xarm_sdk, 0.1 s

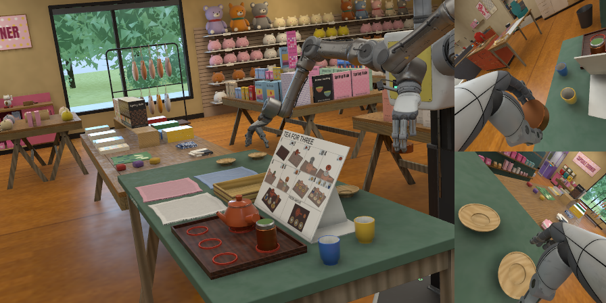R 385 -823 73, 1 -2 -100, 39 -92 2, 104, tips 8 -15 130, 25 114 134, 7 118 133, -11 118 129. L 437 315 259, 1 0 -100, -73 -69 0, 51, tips 13 -15 134, 25 -82 135, 7 -83 135, -11 -47 60. Base. Camera 1373 1403 593, -34 -92 -21, -92 37 -11
right.set_servo_cartesian([385.4, -823.5, 72.8, 178.6, 0.0, 22.8])
right.set_gripper_position(850)
right.move_thumb(8.3, -14.5, 130.2)
right.move_index(24.7, 114.1, 134.2)
right.move_middle(6.8, 117.6, 132.6)
right.move_ring(-11.4, 118.1, 128.6)
left.set_servo_cartesian([437.0, 314.5, 259.0, -179.7, -0.2, -46.8])
left.set_gripper_position(421)
left.move_thumb(12.7, -14.7, 133.9)
left.move_index(25.4, -82.0, 135.3)
left.move_middle(7.2, -82.6, 135.0)
left.move_ring(-10.6, -46.6, 60.3)
base.move(0.0, 0.0, 0.0)

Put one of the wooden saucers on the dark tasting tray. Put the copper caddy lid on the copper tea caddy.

right.set_servo_cartesian([385.6, -825.1, 70.4, 178.5, 0.0, 22.8])
right.move_thumb(8.5, -14.7, 130.2)
right.move_index(24.9, 119.2, 131.5)
right.move_middle(6.7, 117.7, 132.5)
right.move_ring(-11.4, 118.2, 128.6)
left.set_servo_cartesian([442.3, 312.0, 281.6, -179.7, -0.1, -48.3])
left.set_gripper_position(298)
left.move_thumb(13.7, -33.7, 130.9)
left.move_index(24.7, -71.1, 133.6)
left.move_middle(7.0, -74.6, 133.1)
left.move_ring(-10.6, -46.7, 60.4)
